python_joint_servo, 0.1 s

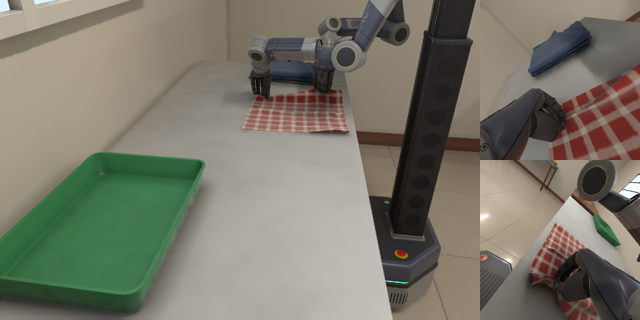R joints -39 -16 11 109 38 -73 -62, 255 1 55, 0 7 -100, 7 100 7, 0, tips 16 42 122, 20 57 125, 4 57 125, -13 51 122, -27 53 109. L joints -1 29 -21 57 47 -74 -72, 480 -2 15, -5 -2 -100, -9 100 -1, 0, tips 16 -45 121, 21 -58 125, 4 -59 125, -13 -55 122, -28 -58 109. Torso joints 660. Base. Camera 341 1494 531, 14 -87 -47, -99 -16 0
right.servo_j([-0.673, -0.273, 0.186, 1.898, 0.669, -1.266, -1.088])
right.gripper.move(0.000)
right.move_thumb(0.016, 0.042, 0.122)
right.move_index(0.020, 0.057, 0.125)
right.move_middle(0.004, 0.057, 0.125)
right.move_ring(-0.013, 0.051, 0.122)
right.move_little(-0.027, 0.053, 0.109)
left.servo_j([-0.022, 0.509, -0.359, 0.995, 0.817, -1.287, -1.264])
left.gripper.move(0.000)
left.move_thumb(0.016, -0.045, 0.121)
left.move_index(0.021, -0.058, 0.125)
left.move_middle(0.004, -0.059, 0.125)
left.move_ring(-0.013, -0.055, 0.122)
left.move_little(-0.028, -0.058, 0.109)
torso.move(0.660)
base.move(0.000, 0.000, 0.000)

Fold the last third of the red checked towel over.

right.servo_j([-0.673, -0.272, 0.187, 1.898, 0.669, -1.266, -1.087])
right.move_thumb(0.017, 0.059, 0.115)
right.move_index(0.020, 0.043, 0.120)
right.move_middle(0.005, 0.051, 0.123)
right.move_ring(-0.013, 0.051, 0.121)
right.move_little(-0.027, 0.052, 0.109)
left.servo_j([-0.023, 0.508, -0.359, 0.990, 0.818, -1.284, -1.268])
left.move_thumb(0.017, -0.057, 0.116)
left.move_index(0.021, -0.047, 0.121)
left.move_middle(0.004, -0.053, 0.123)
left.move_ring(-0.013, -0.054, 0.122)
left.move_little(-0.028, -0.056, 0.109)
